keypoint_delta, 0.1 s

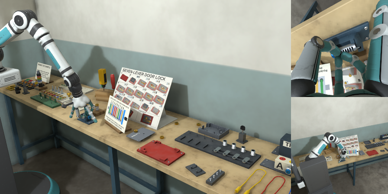R -384 709 1621, 18 97 19, 50 -25 83, 6, tips 0 -10 132, 100 -32 140, 7 9 132, -9 8 132, -98 -31 141. Base. Camera 750, -2 35 94, 100 5 0

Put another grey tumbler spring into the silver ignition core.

R500500500498501496502499504t500498501i506499495m500501500r501501501l492497494
